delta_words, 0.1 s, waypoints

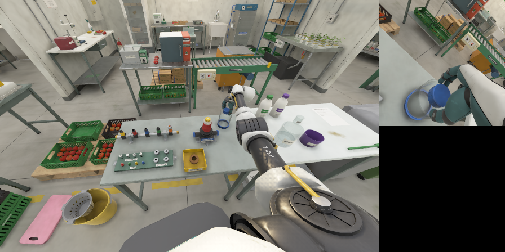R 264 571 699, -1 100 0, -29 0 96, 57, tips 15 11 124, 24 83 125, 6 83 125, -10 40 66, -21 39 59. Base. Head -22 46. Camera 685, 0 72 69, 100 0 0

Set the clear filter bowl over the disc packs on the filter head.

R tipaway 0 close 6t500505500i500495500m500495500l499500500 B500500500 E502500
